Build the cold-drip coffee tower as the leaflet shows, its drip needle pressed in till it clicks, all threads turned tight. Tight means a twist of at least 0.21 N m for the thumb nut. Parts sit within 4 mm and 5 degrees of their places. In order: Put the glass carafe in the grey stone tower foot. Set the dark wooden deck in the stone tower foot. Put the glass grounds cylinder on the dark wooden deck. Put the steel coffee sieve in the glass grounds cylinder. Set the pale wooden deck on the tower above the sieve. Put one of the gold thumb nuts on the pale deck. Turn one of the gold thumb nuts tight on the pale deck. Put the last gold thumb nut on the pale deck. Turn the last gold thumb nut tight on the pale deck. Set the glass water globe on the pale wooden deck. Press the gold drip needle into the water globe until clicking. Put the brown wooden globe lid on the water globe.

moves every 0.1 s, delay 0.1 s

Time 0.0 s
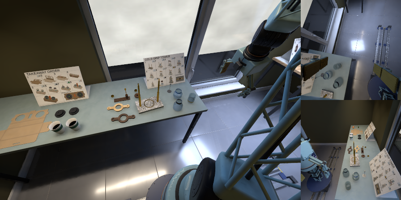C549 R628623393515595527531522407176e581449307

hold
B500502500
B500507500
B500515500
B500523500
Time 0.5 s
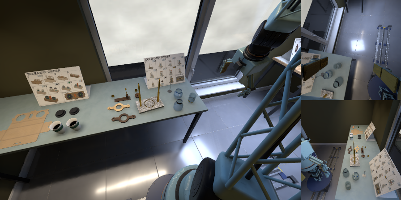C549 R628623393515595527531522407176e581449308

B500530500
B500537500
B500544500
B500549500
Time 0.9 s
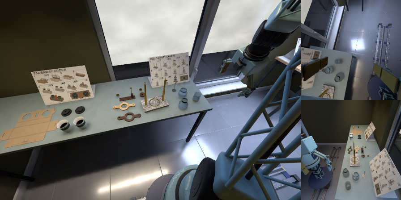C549 R628623393515595527531522407176e583449308

B500554500
B500559500
B500563500
B500566500
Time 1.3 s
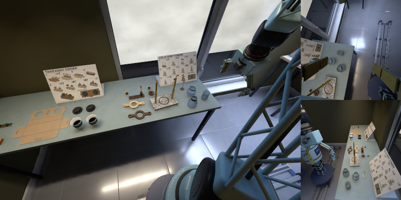C549 R628623393515595527531522407176e584449308

B500569500
B500570500
B500571500
B500571500
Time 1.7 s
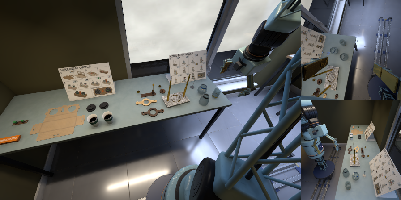C549 R628623393515595527531522407176e584449308

B500570500
B500568500
B500565500
B500562500
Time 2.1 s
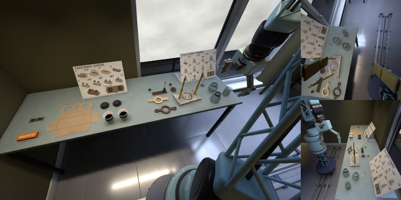C549 R628623393515595527530522407176e584449308

B500557500
B500553500
B500547500
B500541500
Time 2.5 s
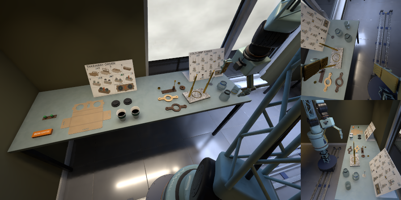C549 R628623393515595527531522407176e583449308

B500535500
B500528500
B500521500
B500513500
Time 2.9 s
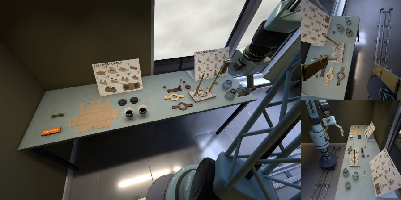C549 R628623393515595527531522407176e582449308

hold
hold
hold
R508506505500500499488 B500501500
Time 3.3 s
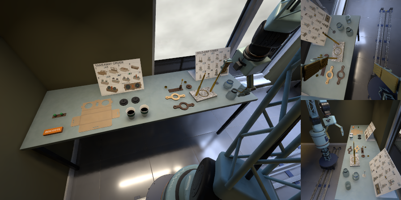C549 R628623393515595527531522407176e580449307

R517513511500498498469
R527520517500493496500
R532522519501488492460
R533524519502485490461
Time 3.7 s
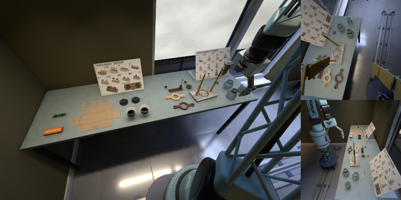C549 R636629398517595528538520409159e585453314

R533524520503484489460
R534523520504484489471
R534522519504484489467
R536522520504483490500
